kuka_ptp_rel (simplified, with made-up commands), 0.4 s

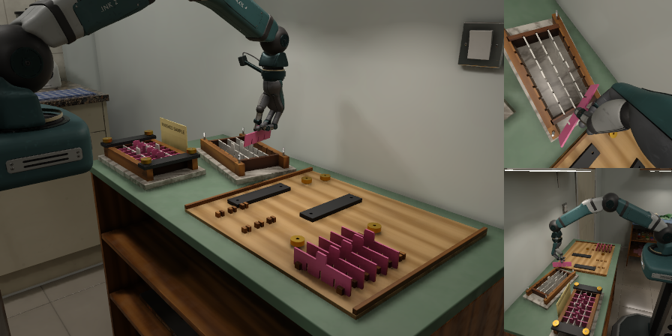R joints -6 57 63 61 -2, 646 78 958, -61 -9 -78, 78 11 -62, 0, tips 36 57 116, 20 45 119, 5 40 110. Torso joints 703. Base. Camera -95 -826 1254, 58 74 -33, 78 -62 -1

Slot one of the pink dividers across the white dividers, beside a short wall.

PTP_REL {A1 -8.15, A2 7.41, A3 -14.39, A4 7.03, A5 24.68}
